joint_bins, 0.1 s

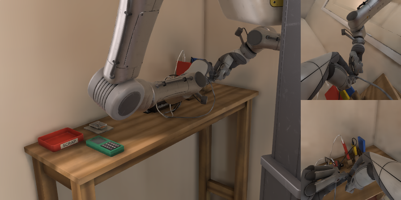R joints 20 25 -35 99 40 -53 57, 614 -61 103, -16 67 -72, 98 4 -18, 0, tips 18 40 122, 19 62 124, 7 49 68, -11 46 60. L joints 16 20 -51 91 53 13 -39, 608 -44 110, 67 -55 -50, -26 47 -85, 0, tips 17 -43 133, 18 -59 134, 7 -48 68, -11 -46 61. Torso joints 835. Base. Camera -574 415 449, 93 -18 -31, -21 -98 -4

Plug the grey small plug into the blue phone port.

128 128 128 128 128 128 128 6 128 127 128 128 129 128 128 128 128 128 128 128 128 128 128 128 128 128 128 0 128 128 128 128 128 128 128 128 128 128 128 128 128 128 128 128
